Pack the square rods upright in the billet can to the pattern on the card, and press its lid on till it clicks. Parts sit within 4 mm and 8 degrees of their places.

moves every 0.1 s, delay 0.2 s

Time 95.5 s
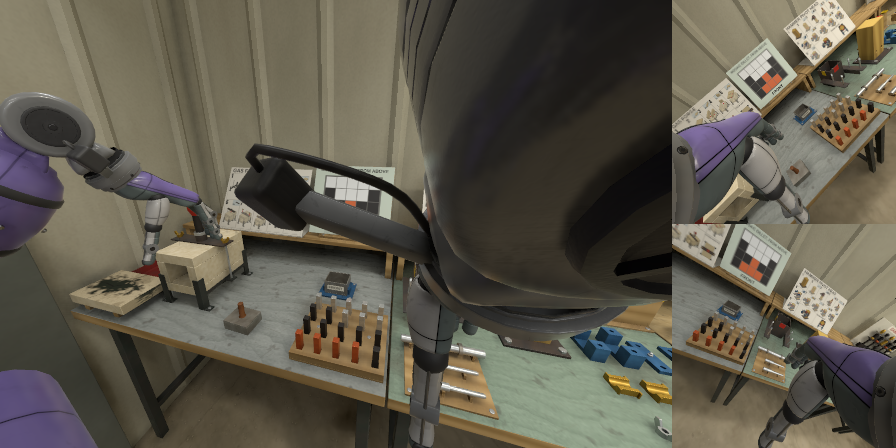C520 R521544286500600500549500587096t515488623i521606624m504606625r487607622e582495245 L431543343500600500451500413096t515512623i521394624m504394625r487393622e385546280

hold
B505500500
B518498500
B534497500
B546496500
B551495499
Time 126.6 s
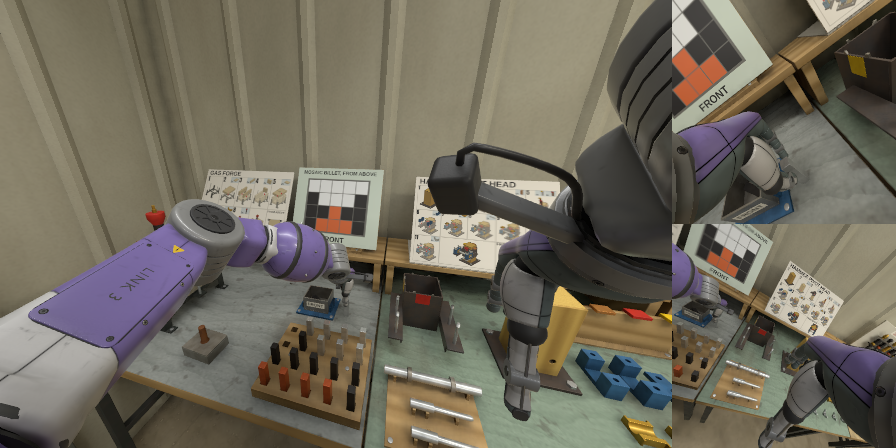C520 R540544291500600500549500587096t515488623i521606624m504606625r487607622e596503236 L507613394500600505480505402013t516473624i516434626m506455567r490459561e451532322

Lm500500502
Lm500500502
hold
L499498500
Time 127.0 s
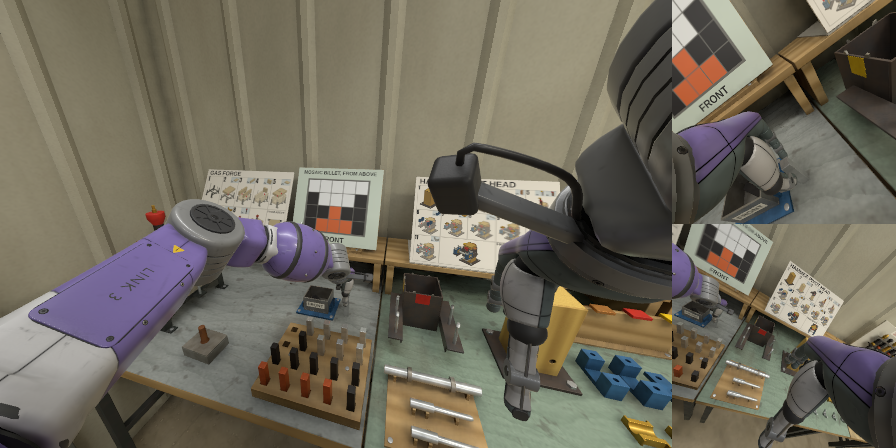C520 R540544291500600500549500587096t515488623i521606624m504606625r487607622e596503236 L507613394500600505480505402013t515473624i515433626m506457573r490460566e451532322

L499491500
L499483500500501500500t500498500i500503500
L496483502501508502500t500495499i501506499
L491487504502514503500t500498500i500502500
L484493507502518504500
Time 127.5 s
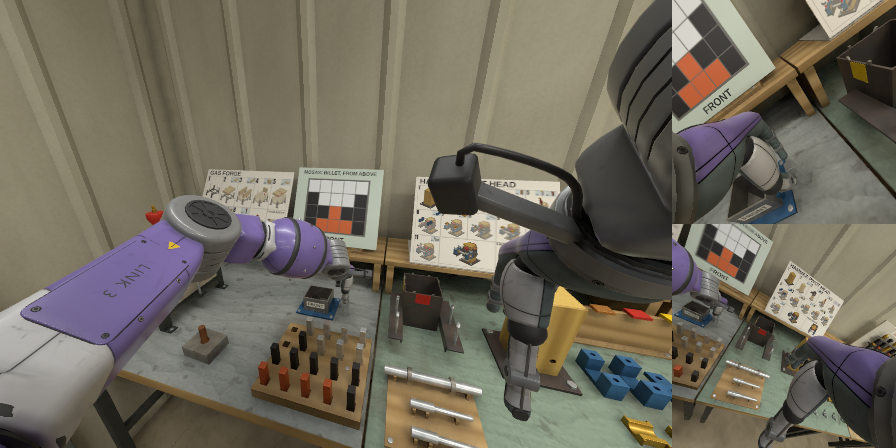C520 R540544291500600500549500587096t515488623i521606624m504606625r487607622e596503236 L507608394500600506478505403011t515472624i515434626m506457574r490460566e449529322

L480497510502519504500
L477499511502519504500
L477500511502518503500
L475500512503519504500
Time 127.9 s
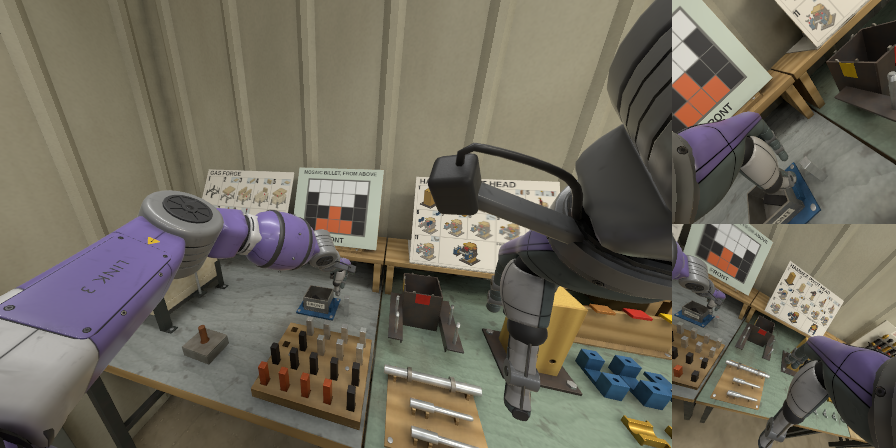C520 R540544291500600500549500587096t515488623i521606624m504606625r487607622e596503236 L500605397496599509454506411009t515470624i515436626m506457574r490460566e442530321

L476500512503519504500
L477502511503519504500
L478504510503519504500
L482508508503519504500
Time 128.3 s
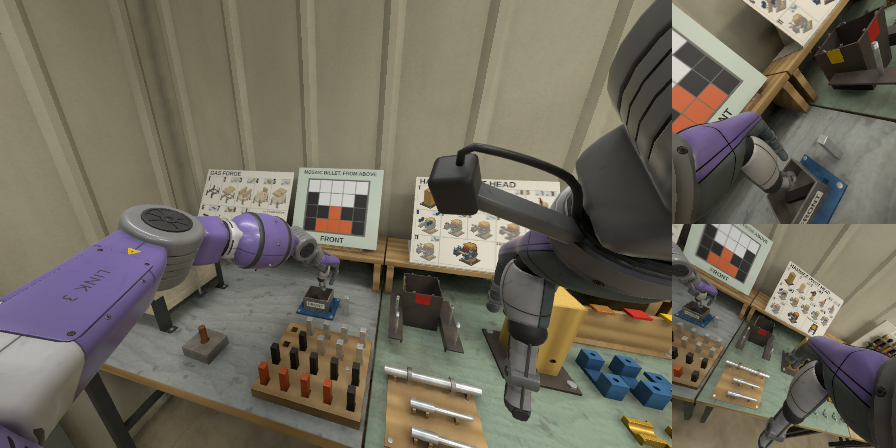C520 R540544291500600500549500587096t515488623i521606624m504606625r487607622e596503236 L490605402494599514432506427009t515470624i515436626m506457574r490460566e436536320

L489511505503520504500
L495511502503520504500
L499508500503518504500
L500504499502511503500
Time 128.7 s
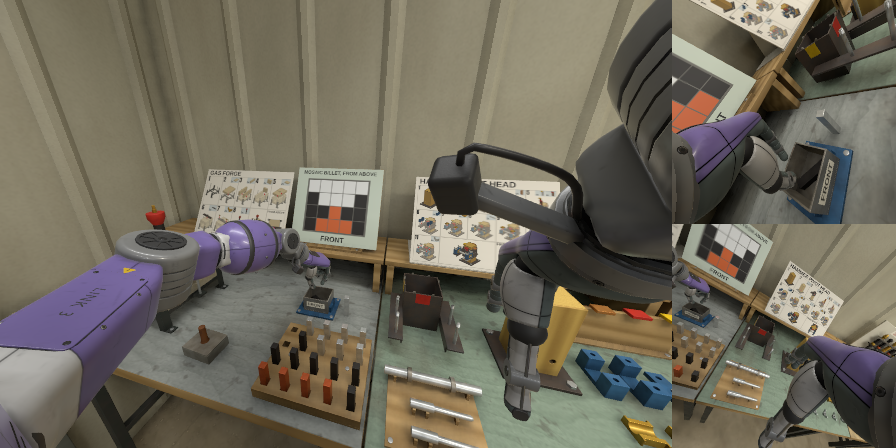C520 R540544291500600500549500587096t515488623i521606624m504606625r487607622e596503236 L484609405493598519415505448009t515470624i515436626m506457574r490460566e437545320

hold
hold
hold
L500510501
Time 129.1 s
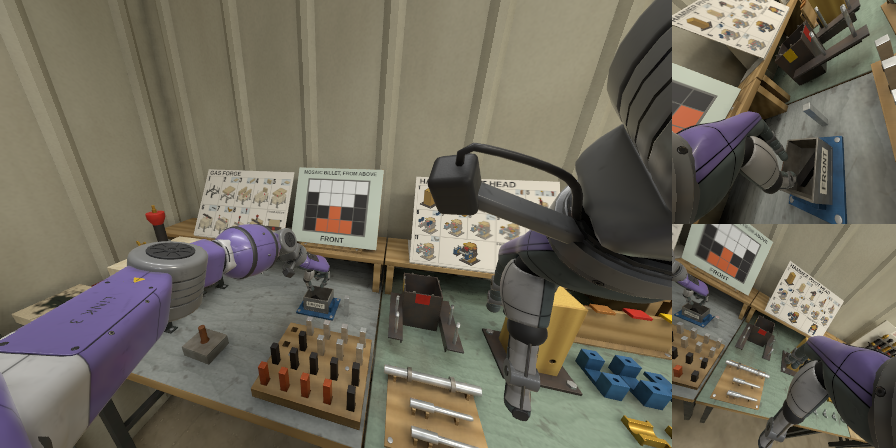C520 R540544291500600500549500587096t515488623i521606624m504606625r487607622e596503236 L484610405493597523408503460009t515470624i515436626m506457574r490460566e438546320

L500519501e509508501
L500524500e511508502
L499521500500500500500e511505501
L500518499e510505501
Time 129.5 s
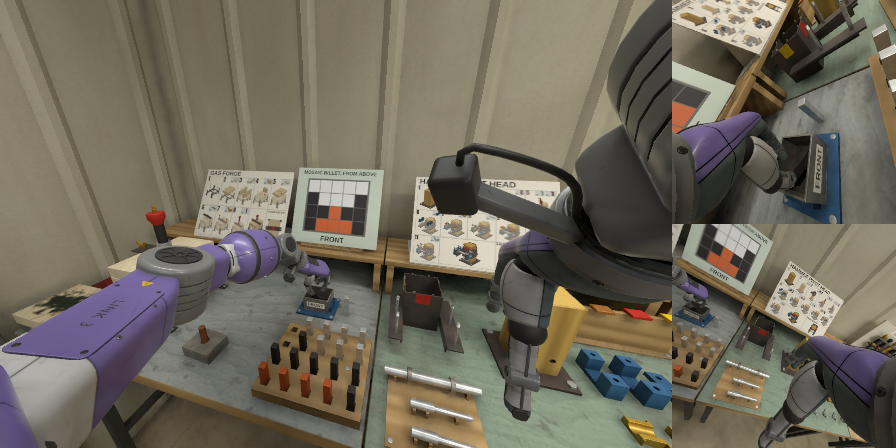C520 R540544291500600500549500587096t515488623i521606624m504606625r487607622e596503236 L484616405493597522408503460009t515470624i515436626m506457574r490460566e441549320

L500512501e510503501
L500509500e507502501
L499505501
hold
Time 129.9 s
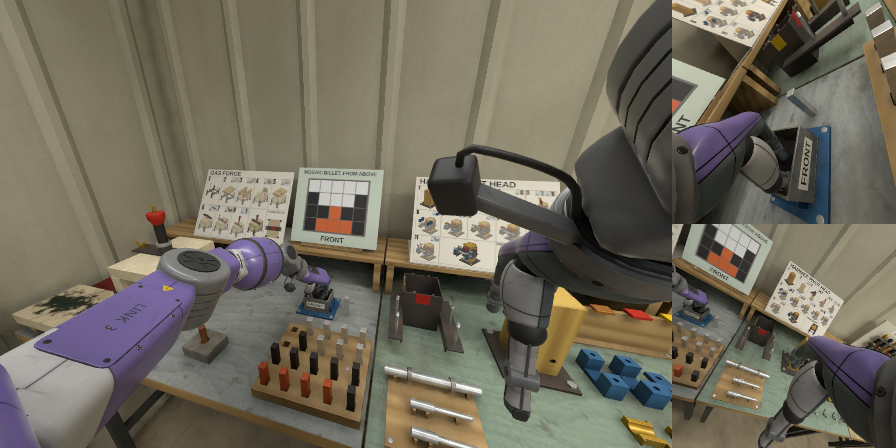C520 R540544291500600500549500587096t515488623i521606624m504606625r487607622e596503236 L484621405493597523408503460009t515470624i515436626m506457574r490460566e444550321

Lm500499501
Lt500496500i501506500
hold
Lt500495500i501506500
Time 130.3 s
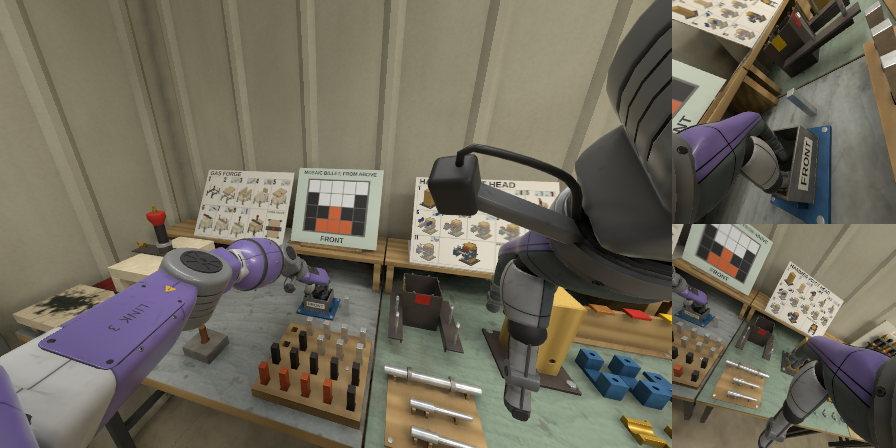C520 R540544291500600500549500587096t515488623i521606624m504606625r487607622e596503236 L484621405494597523408504460008t515470624i515437626m506457574r490460566e444550321

Lt500499499i500503499
Lt501489496i502513495m500499499r500500499
Lt502479492i504522490m500500497r500500497
Lt503472488i505527487m500500497
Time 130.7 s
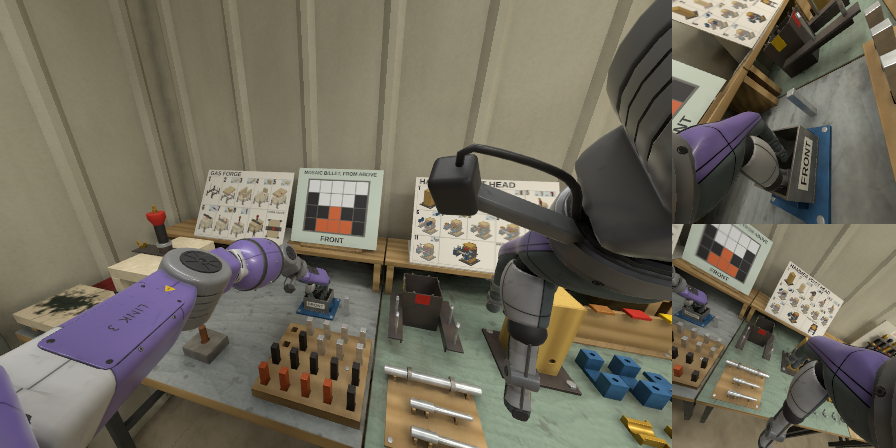C520 R540544291500600500549500587096t515488623i521606624m504606625r487607622e596503236 L484621405494597523408504460004t516468624i516441626m506457573r490460566e444550321

Lm500500497r500500497
Lt502474489m500500497r500500497
Lm500500497
Lt505474489m500500497r500500497
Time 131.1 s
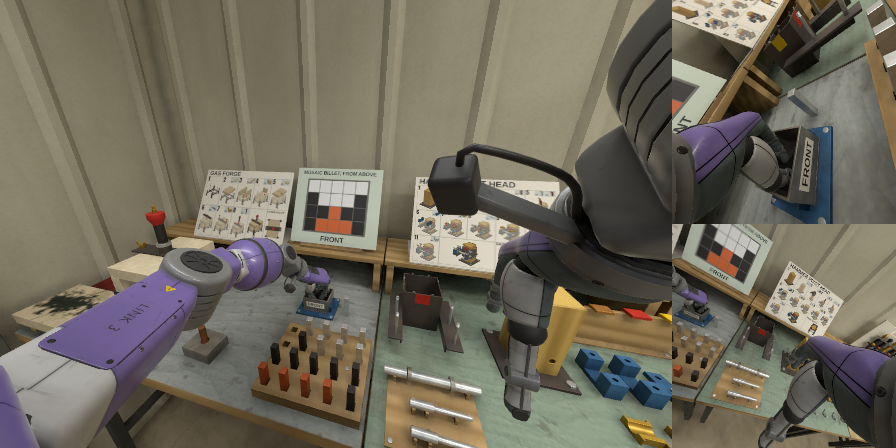C520 R540544291500600500549500587096t515488623i521606624m504606625r487607622e596503236 L484621406494597523408504460002t514466624i516442625m506457570r490460562e445550321

Lm500500497r500499497
hold
Lt505480493i504520492m500500497r500499498
L499504499t504484495i503516494m500499498r500499498
Lt503488496i500513495
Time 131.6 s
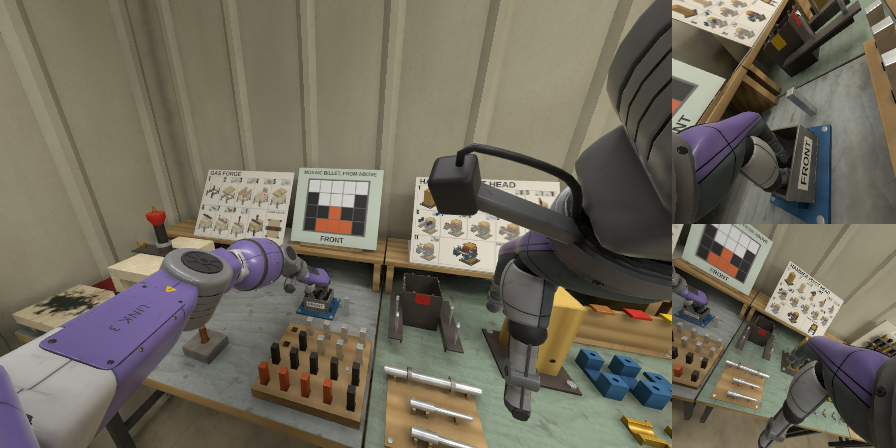C520 R540544291500600500549500587096t515488623i521606624m504606625r487607622e596503236 L484622405494597523408504460002t514466624i516442625m506457566r490459558e445551321

L500506498t502490497i498512496m500499499r500499499
Lt503491498i500509497m500499499r500499499
Lt503492498i501508498
Lt503493498i501507498
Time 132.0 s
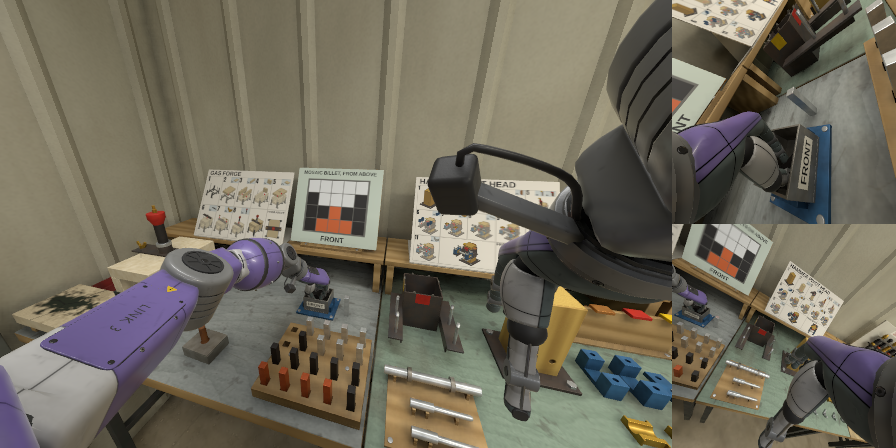C520 R540544291500600500549500587096t515488623i521606624m504606625r487607622e596503236 L484622406493597523409503460003t515466624i516441625m506456563r490458556e445551321

Lt503494498i501506498
Lm500500501r500500501
Lt502495499i501506498m500500502
L500505499r500500502
Lm500500502
Lt501495499r500501501
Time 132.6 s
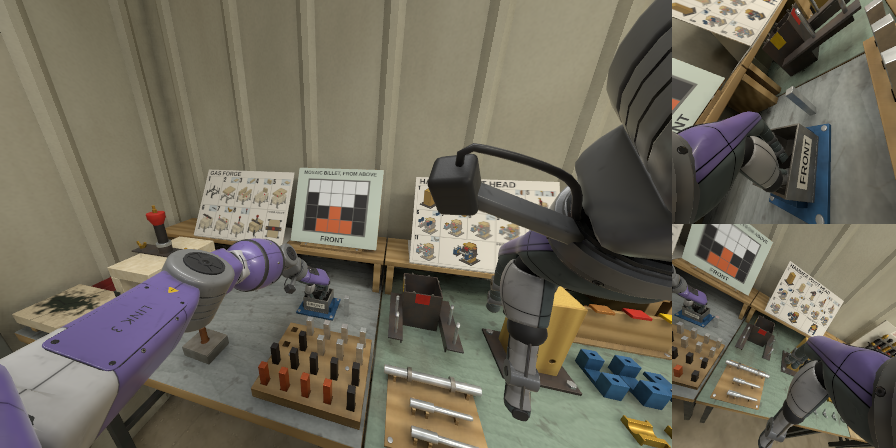C520 R540544291500600500549500587096t515488623i521606624m504606625r487607622e596503236 L484622406493597523408503460003t516467624i516441625m506456563r490457557e445551321

Li501506499m500500502r500501501
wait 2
Lt502489497i502512496m500499503r500500501
Lt503480493i504521491m500499502
Lt503474489i505527487m500499501r500500499
Li504527487m500498499r500499498
L500500499i503528486
L500494499t503474489r500499498
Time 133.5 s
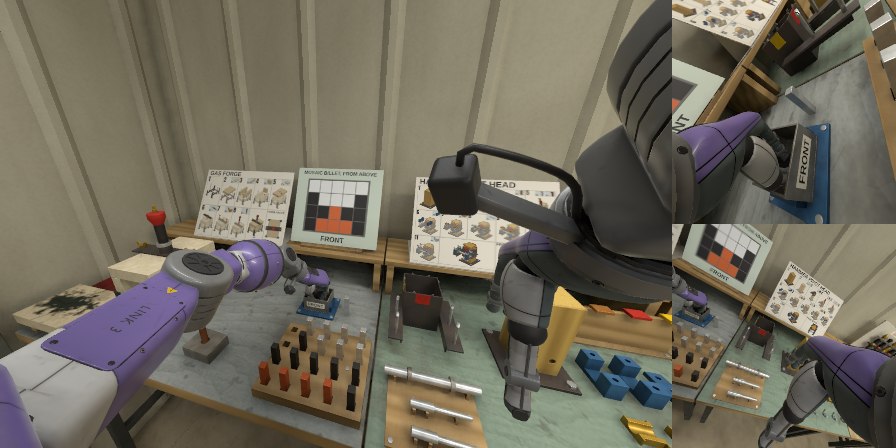C520 R540544291500600500549500587096t515488623i521606624m504606625r487607622e596503236 L484623406494597524408504460001t516465624i517441625m506456564r490458558e445551321

L500486499i505528487m500499500
L500479499
L499474500
L500473500t502481493i504521491m500500499
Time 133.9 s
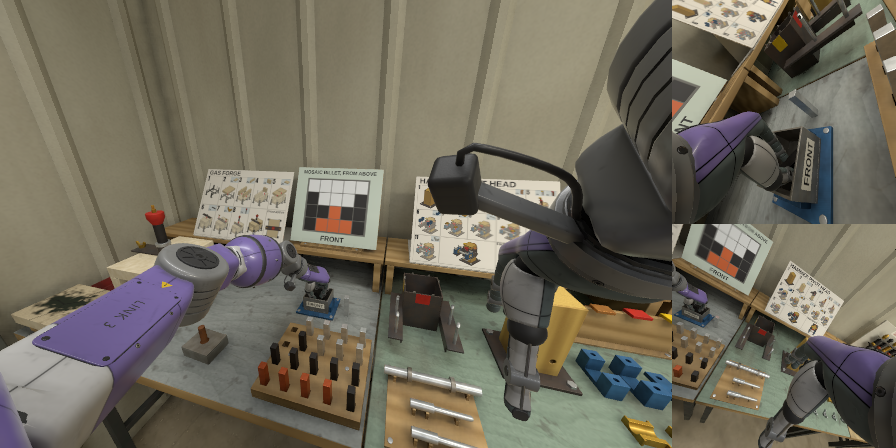C520 R540544291500600500549500587096t515488623i521606624m504606625r487607622e596503236 L483618405493597523408503460002t517465624i516441625m506455563r490457556e443547321

L500474500t501485495i503517493
L500478500t501489497i502513495
L500487499t501486495i501516494
Lt502482494i503518493
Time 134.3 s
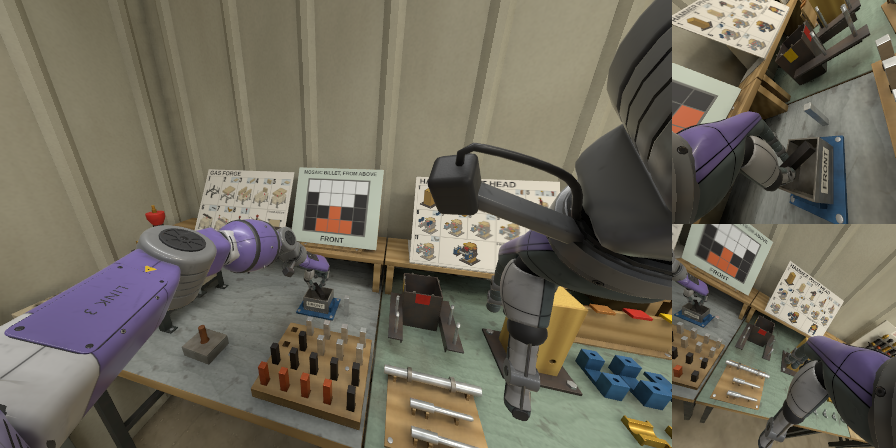C520 R540544291500600500549500587096t515488623i521606624m504606625r487607622e596503236 L484608405493597523408503460003t516466624i516442625m506455562r490457556e440540321

L500500500t502479492i503520492
Lt502476491i504523490
L497500500500499500500t503473488i505527487
L483499499499493500500
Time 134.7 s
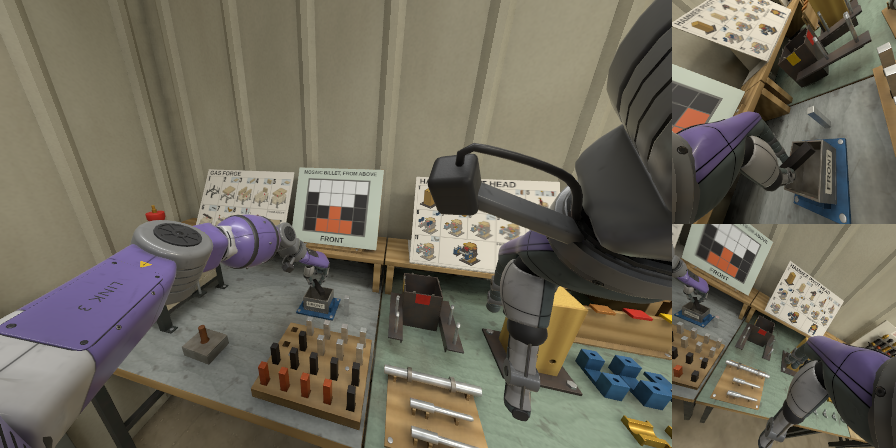C520 R540544291500600500549500587096t515488623i521606624m504606625r487607622e596503236 L483607405493597522408503460003t516466624i516442625m506455562r490457556e439539321

L466499498498486500500
L452499497498482499500t503474489
L448500496498481499500
L446500496498481499500
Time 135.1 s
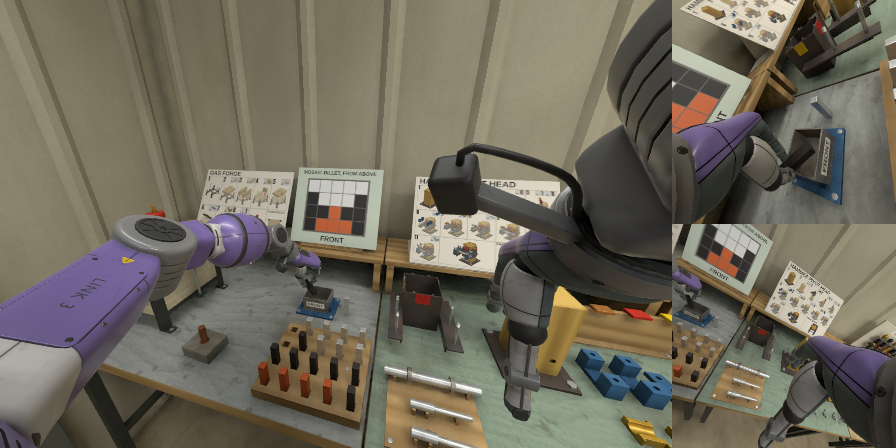C520 R540544291500600500549500587096t515488623i521606624m504606625r487607622e596503236 L471606404490598519416502445002t516465624i516442625m506455562r490457556e431536319

L449503497498481500500
L459518498498481500500
L474533499498481500500
L487536500497481500500e517503507
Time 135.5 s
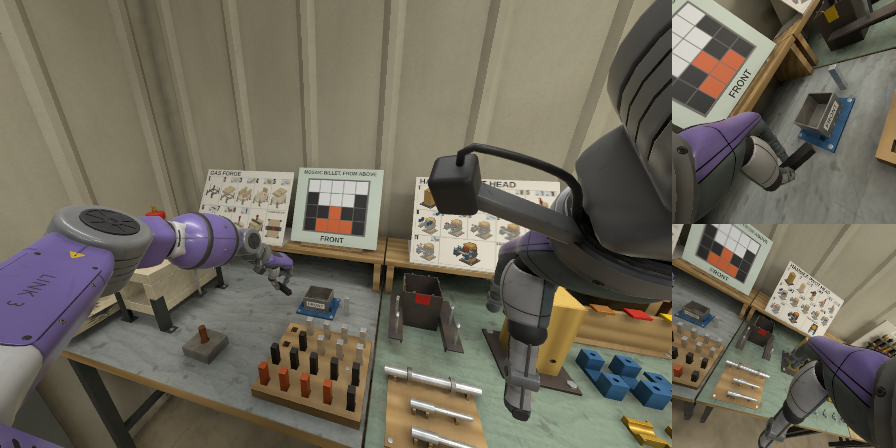C520 R540544291500600500549500587096t515488623i521606624m504606625r487607622e596503236 L451609403487598513434501425002t516466624i516442625m506455562r490457556e421532315

L495529501498483500500
L500520501499489500500
L501516500
L500512500500499500500
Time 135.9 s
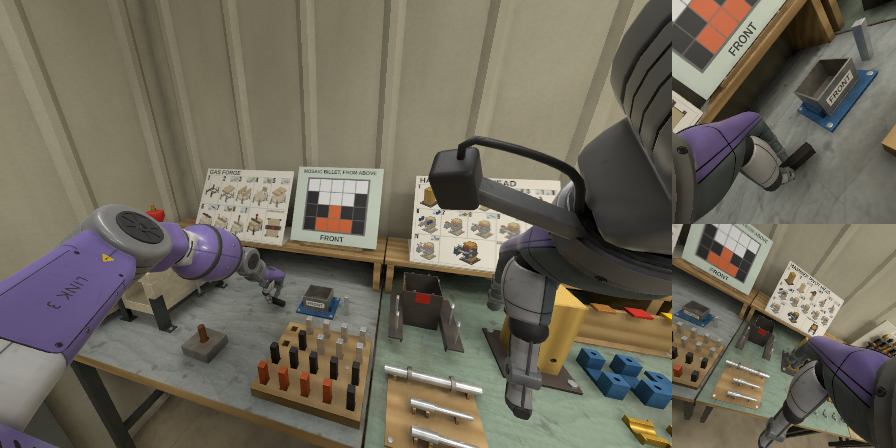C520 R540543290500600500549500587096t515488623i521606624m504606625r487607622e596502236 L447621402485599507453499412002t516466624i516442625m506455562r490457556e428533317

L500507500t502480492i503521491
L500504500t501493498i501507498
Lt500501500i500499500
Lt500501500i500498500
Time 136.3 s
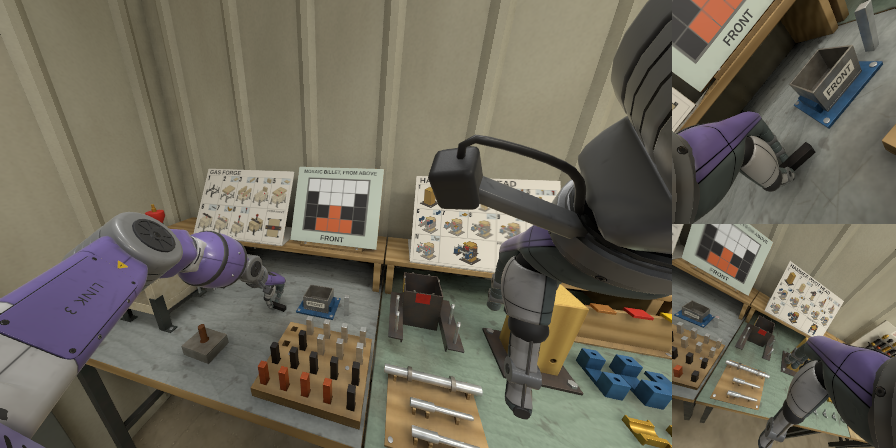C520 R540543290500600500549500587096t515488623i521606624m504606625r487607622e596502236 L447625402485599507454499411003t515466624i516442625m506455562r490457556e429536318

Lt500501500i500498500
L500502500t500502500i500498500
Lt501503500i500496500
L500502500500500499500i500495500
L497501501499499495500
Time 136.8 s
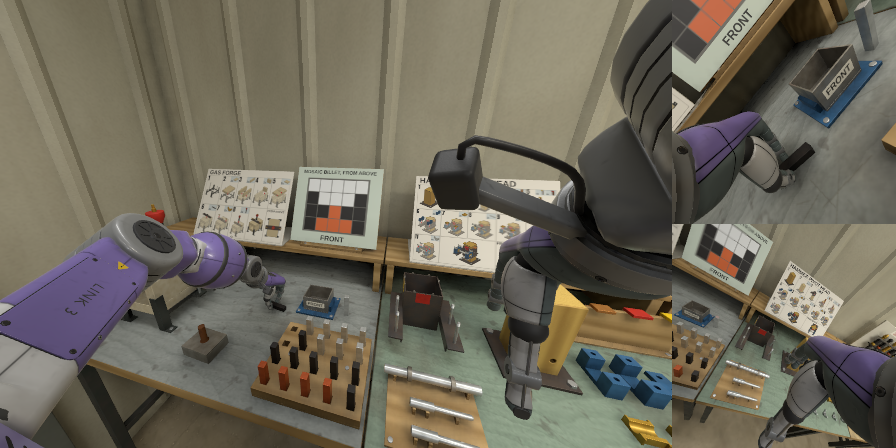C520 R540543290500600500549500587096t515488623i521606624m504606625r487607622e596503236 L447625402485599507454499411007t515469624i516440625m506455562r490457556e429537318

L492500502498497491500i499495501
L488500503498496489500
L489500503498497489500t499498500i499501500m500502512r500503510
L493500502499498492500t499496500i500505500
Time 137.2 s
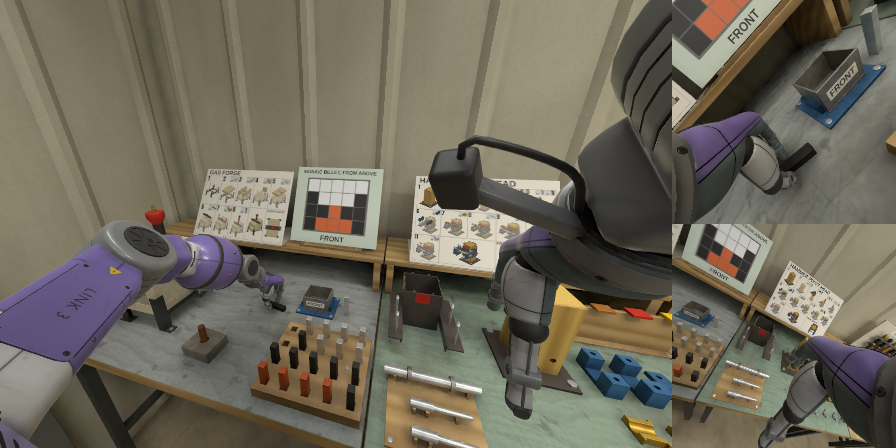C520 R540543290500600500549500587096t515488623i521606624m504606625r487607622e596502236 L446625403493600505456501410011t516471624i516435625m506455562r490457556e424541316

L497501501t499496500
Lt499496500i501506500r500500503
Lt499496500i501506500
Li500502500
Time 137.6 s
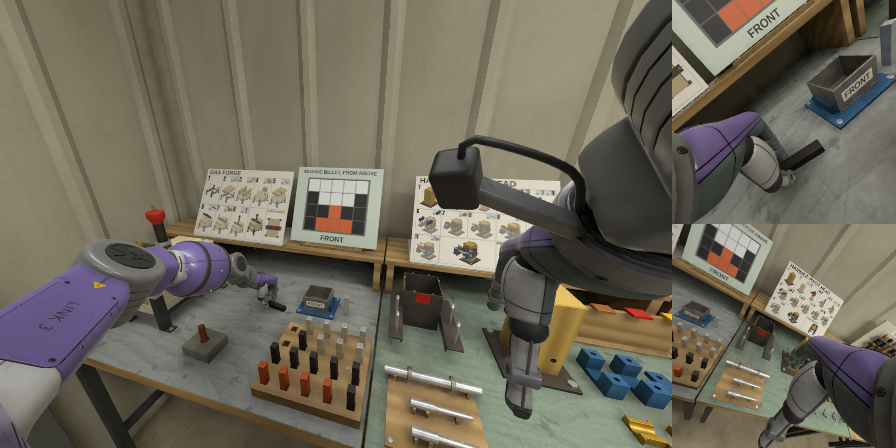C520 R540543290500600500549500587096t515488623i521606624m504606625r487607622e596502236 L444625404502600504459504409005t516468624i515438626m506457574r490460565e422545315

Li501504498
Lt500495498i501507497m500500497r500500497
hold
Lt500494498m500500497r500500497
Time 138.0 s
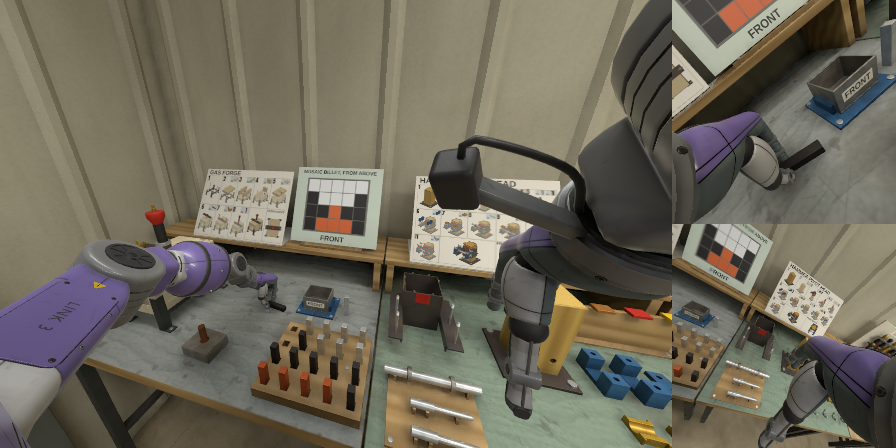C520 R540543290500600500549500587096t515488623i521606624m504606625r487607622e596502236 L444625404502600504459504409004t515467625i516440626m506457574r490460566e422545315

Lm500500497r500500497
Lm500500497r500500497
L501497500
L502492499m500500497r500499498
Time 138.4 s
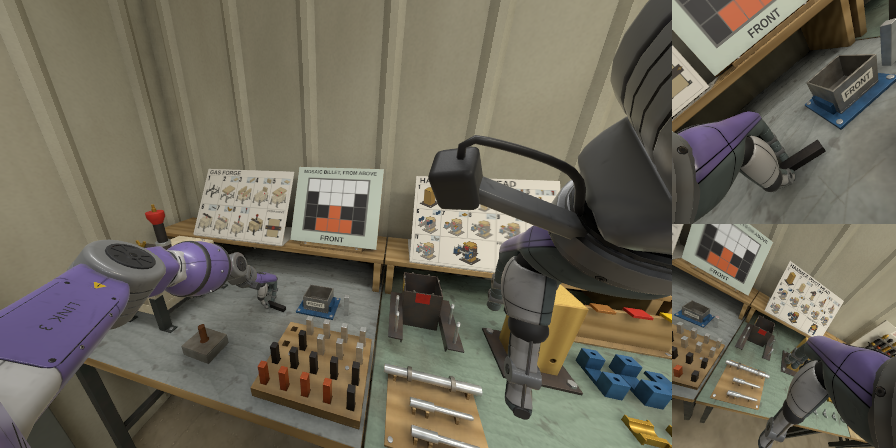C520 R540543290500600500549500587096t515488623i521606624m504606625r487607622e596502236 L444625404502600504459504409003t516467624i516441625m507457570r490460562e422545315

L505486498
L507482497
L512480495
L515480494
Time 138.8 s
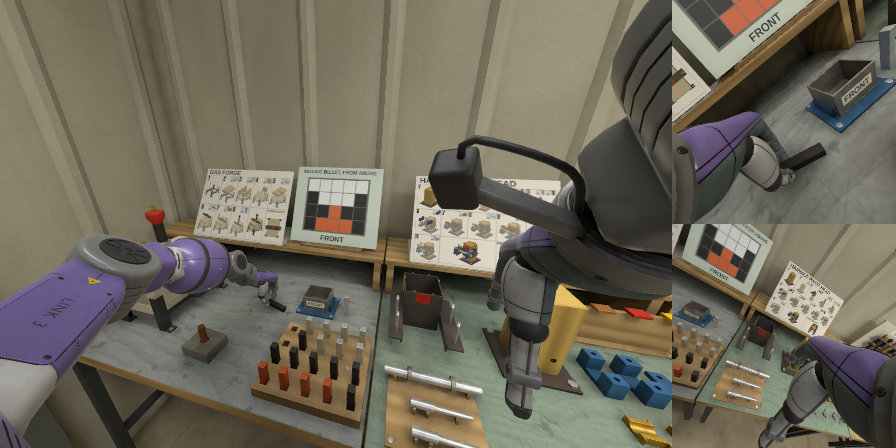C520 R540543290500600500549500587096t515488623i521606624m504606625r487607622e596502236 L445621403502600504459504409003t515467624i516441625m507456567r490459559e421540315

L517483493
L517487492
L515490492t502493499i501506499m500499500r500499499
L512492494
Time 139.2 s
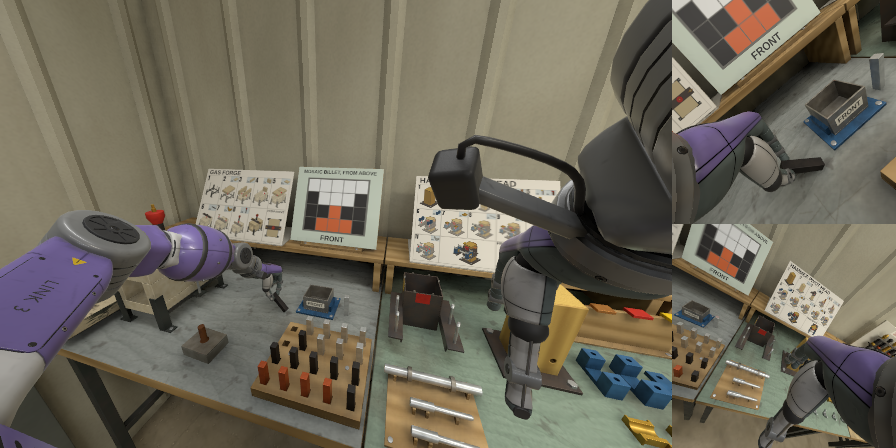C520 R540543290500600500549500587096t515488623i521606624m504606625r487607622e596502236 L451614400502600504459504409003t515467624i516441625m507457567r490459559e421531314

L507495497
hold
hold
hold
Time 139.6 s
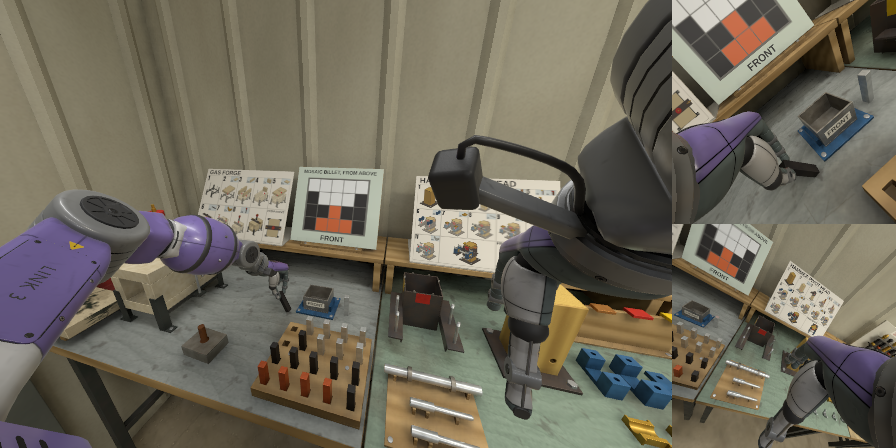C520 R540543290500600500549500587096t515488623i521606624m504606625r487607622e596502236 L455611398502600504459504409004t516466625i516440626m507456567r490458558e422527314

Lt500490496i501511496
Lt501484494i502516494m500500499
Li502517494m500500498r500500499
Li503516494m500500497r500499498e495505499
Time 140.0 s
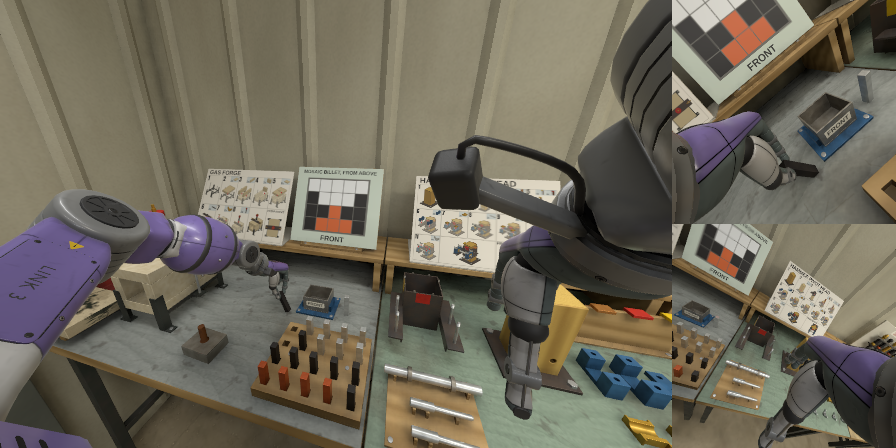C520 R540543290500600500549500587096t515488623i521606624m504606625r487607622e596502236 L455611398502600504459504409003t516466624i516441626m507456567r490458558e422527314

Le491510498
L500499500e490511497
Re500502501 Le492512497
Re499497499 L501499500e492512497
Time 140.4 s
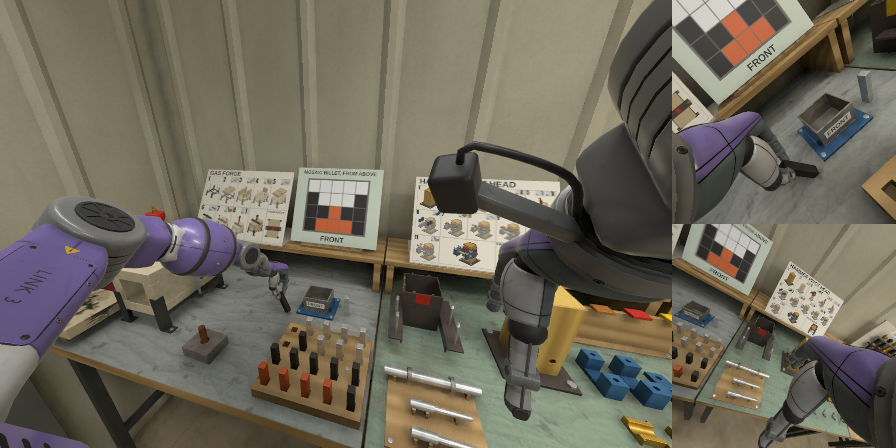C520 R540544291500600500549500587096t515488623i521606624m504606625r487607622e596503236 L455612398502600504459504409003t516466624i516442626m507456564r490457557e419531314

Le493511497
L501500499502498505500
L502499499504496511500e507488504
L505496499505495514500
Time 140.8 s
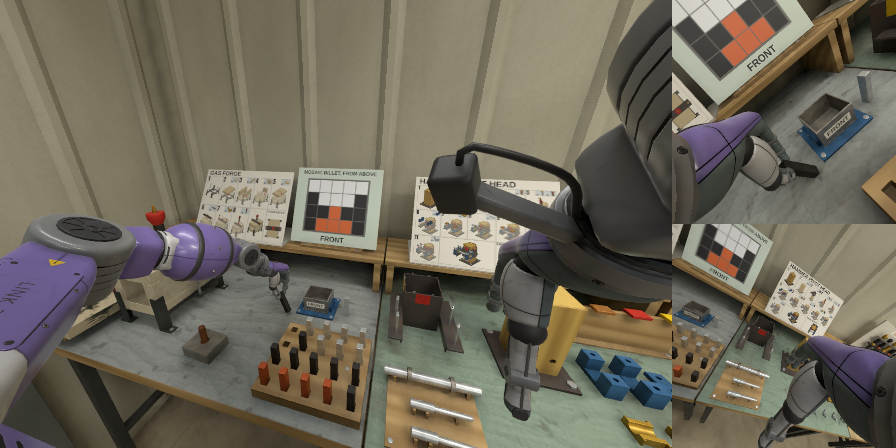C520 R540543291500600500549500587096t515488623i521606624m504606625r487607622e596502235 L455612398501600504459504409003t516466624i516442626m507456564r490457556e417534313

L503498499505494515500
L503498500506494515500
L503498500506494514500
L504498499505494514500
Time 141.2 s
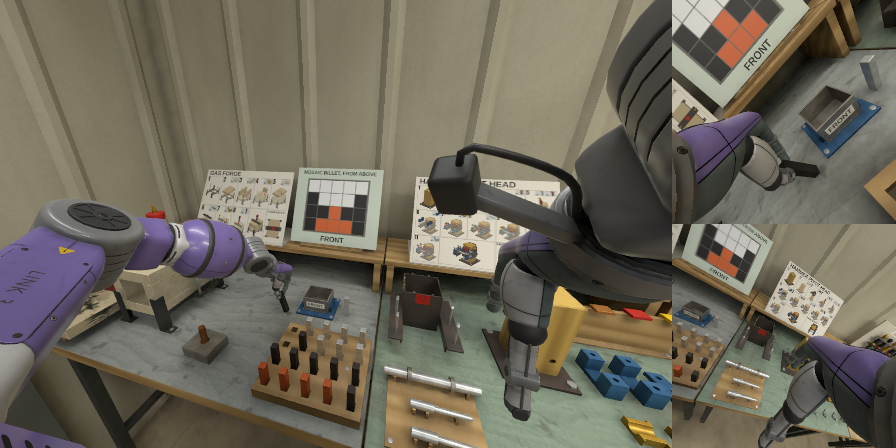C520 R540544291500600500549500587096t515488623i521606624m504606625r487607622e596502236 L456611398481598510465503406003t516466624i516442626m507456564r490457556e423528315

L503498499505494515500
L502502500504496510500
L501506500
L500507500
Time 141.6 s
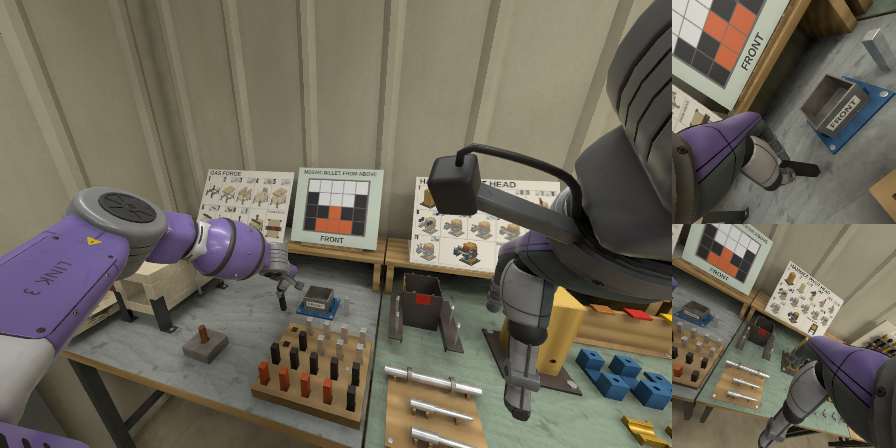C520 R540544291500600500549500587096t515488623i521606624m504606625r487607622e596502236 L456610398461591515473504404003t516466624i516442626m507456564r490457556e430527317

L500504500500500501500
L500502500t502484494m500499499r500500499
L500503500t502486496i502513496
Lt501494498i501506498m500500499
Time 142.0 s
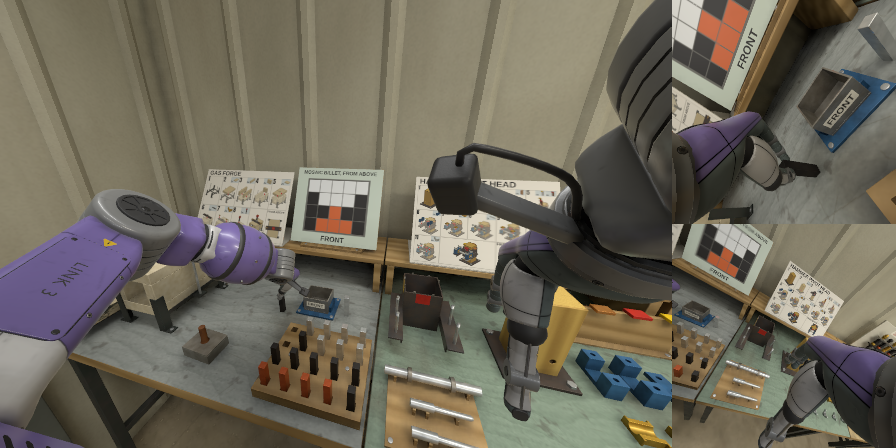C520 R540544291500600500549500587096t515488623i521606624m504606625r487607622e596502236 L456612398458590516473504404002t516466624i516442626m507456564r490457556e431528318

Lt500501500i500499500m500501501r500500501
Lr500500501
Lt500502500i499498500
Lt500502500
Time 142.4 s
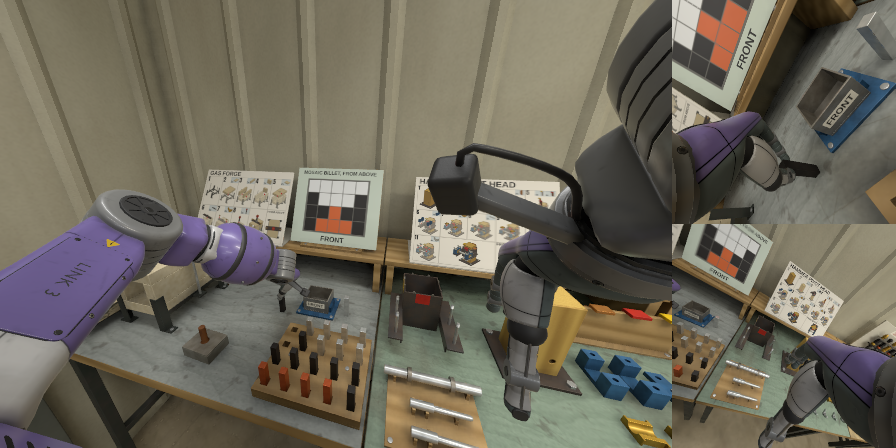C520 R540544291500600500549500587096t515488623i521606624m504606625r487607622e596502236 L456613399458590516473504404005t515467624i516440626m507455563r490457556e431528318

Lt500504500i499495500
Lt500505500i500494500m500499503r500502504
Lm500501504r500501505
Lt500501500m500503506r500501505
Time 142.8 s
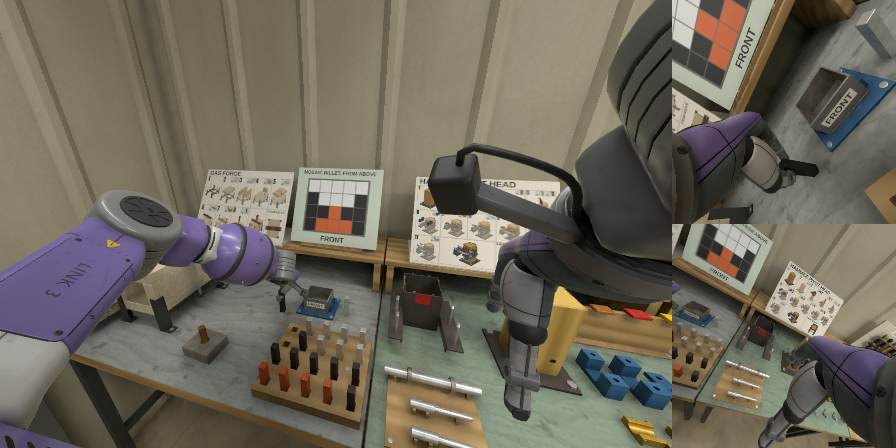C520 R540544291500600500549500587096t515488623i521606624m504606625r487607622e596502236 L456613398458590516473504404009t515471624i516437626m507456564r490457557e431529318

Lm499501506r500501505
Li499500499r500501504
Lm500499504r500501503
Li499501500
